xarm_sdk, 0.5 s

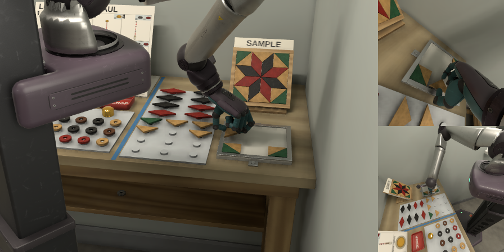R 474 18 19, -2 2 -100, 57 -82 -3, 16, tips 17 24 106, 17 68 108, 6 43 70, -10 41 62, -21 39 56. Base. Camera -315 -735 608, 57 68 -46, 76 -65 0
arm.set_servo_cartesian([473.8, 17.9, 18.6, -178.3, 0.5, 35.1])
arm.set_gripper_position(144)
arm.move_thumb(16.9, 24.3, 106.3)
arm.move_index(17.1, 67.7, 107.9)
arm.move_middle(6.2, 43.4, 69.6)
arm.move_ring(-10.2, 41.0, 62.0)
arm.move_little(-21.3, 39.4, 56.3)
base.move(0.0, 0.0, 0.0)

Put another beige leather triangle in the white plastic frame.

arm.set_servo_cartesian([474.6, 16.1, 7.7, -177.4, -0.2, 34.7])
arm.set_gripper_position(124)
arm.move_thumb(16.8, 25.0, 105.7)
arm.move_index(17.0, 65.8, 107.1)
arm.move_middle(6.2, 43.6, 70.2)
arm.move_ring(-10.2, 40.8, 62.0)
arm.move_little(-21.0, 39.4, 56.8)
base.move(-0.1, 0.0, 0.0)
